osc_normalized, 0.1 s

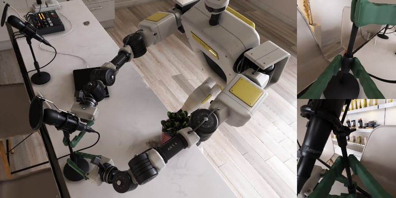R 914 193 202, 68 72 -14, 73 -69 0, 10. L 915 199 95, 52 -82 -24, -84 -54 1, 21. Camera 960 752 979, -39 -58 -72, -87 49 7

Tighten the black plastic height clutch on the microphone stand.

[0.000, 0.000, 0.000, 0.000, 0.000, 0.000, 0.99, -0.008, -0.002, 0.010, 0.005, -0.002, -0.027, 1.00]
